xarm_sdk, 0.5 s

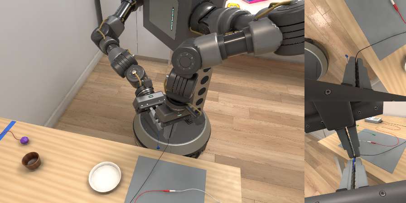R 401 413 74, 8 94 -34, 99 -2 16, 4. L 401 454 76, 17 3 -99, 99 -2 17, 4. Camera 690 799 682, -38 -59 -71, -85 53 2
right.set_servo_cartesian([400.5, 412.7, 74.1, 154.2, -67.8, 112.8])
right.set_gripper_position(32)
left.set_servo_cartesian([401.3, 453.7, 76.4, 170.5, -2.0, 88.9])
left.set_gripper_position(28)

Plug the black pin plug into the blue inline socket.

right.set_servo_cartesian([400.8, 414.1, 73.3, 154.3, -67.7, 112.6])
right.set_gripper_position(0)
left.set_servo_cartesian([399.4, 443.0, 81.6, 170.5, -1.6, 88.7])
left.set_gripper_position(0)
